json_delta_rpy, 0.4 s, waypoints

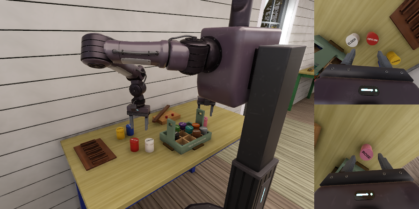R 321 -215 89, 0 0 -100, -70 -71 0, 68. L 369 260 127, 0 1 -100, 77 64 0, 68. Base. Camera -340 669 575, 75 -55 -37, -60 -80 0

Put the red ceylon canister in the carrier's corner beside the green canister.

{"right": {"position": {"x": 0.3, "y": 0.0, "z": 0.3}, "rotation": {"roll": 0.3, "pitch": -0.1, "yaw": -0.1}}, "left": {"position": {"x": -1.0, "y": 35.6, "z": -36.0}, "rotation": {"roll": -0.6, "pitch": -0.1, "yaw": 5.4}}, "base": {"forward": -0.4, "left": 0.2, "turn_left": 0.0}}
